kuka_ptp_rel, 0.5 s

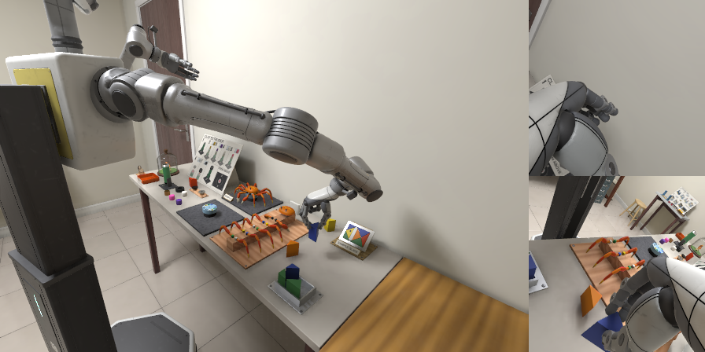R joints 21 79 -53 56 -49 83 43, 417 -604 116, 1 1 -100, -21 98 0, 18, tips 16 32 133, 26 66 136, 6 67 135, -11 46 60. L joints 69 53 -18 126 -123 90 -40, 572 70 633, 46 -84 -29, -79 -53 31, 104, tips 9 10 133, 25 -112 135, 6 -113 135, -11 -113 131. Torso joints 860. Base. Camera -318 -827 570, 81 47 -35, 51 -86 2

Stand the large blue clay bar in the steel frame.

R: PTP_REL {A1 -3.97, A2 7.14, A3 -2.79, A4 9.72, A5 -11.40, A6 4.70, A7 -24.49}
R: GRIP(3.5)
R: SET_thumb({thumb_x -1.0, thumb_y 0.3, thumb_z -0.5})
L: PTP_REL {A1 -0.05, A2 0.04, A3 0.04, A4 0.03, A5 0.02, A6 -0.02, A7 -0.01}
